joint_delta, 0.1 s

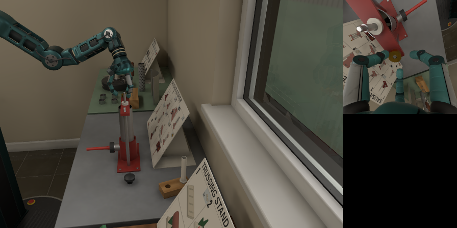R joints -12 44 73 -33 -92 -131, 631 58 293, 1 0 -100, -70 71 0, 53, tips 0 -36 153, 30 17 153, -29 17 153. Torso joints 845. Base. Camera 963 -1067 766, -9 89 -45, 99 11 1

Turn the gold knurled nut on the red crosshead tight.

R502464571498470479499t500503500i499499500m500500500 B500500500
